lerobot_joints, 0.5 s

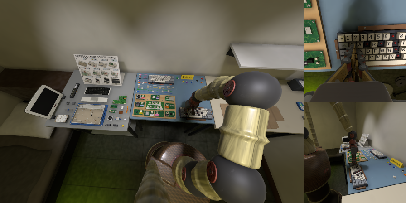R joints -13 10 46 100 0 23 -11, 471 100 47, 0 0 -100, 40 -92 0, 0. Torso joints 249. Base. Camera 28 220 920, 40 21 -89, 46 -89 0
{"j1.pos": -12.6, "j2.pos": 10.5, "j3.pos": 46.2, "j4.pos": 100.0, "j5.pos": 0.3, "j6.pos": 23.4, "j7.pos": -11.4, "grip.pos": 0, "t1.pos": 249.0, "forward.pos": 0.0, "left.pos": 0.0, "turn_left.pos": 0.0}

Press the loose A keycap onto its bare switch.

{"j1.pos": -12.8, "j2.pos": 9.0, "j3.pos": 45.8, "j4.pos": 100.9, "j5.pos": 0.5, "j6.pos": 23.9, "j7.pos": -12.4, "grip.pos": 15, "t1.pos": 248.4, "forward.pos": 0.2, "left.pos": 0.0, "turn_left.pos": 0.0}
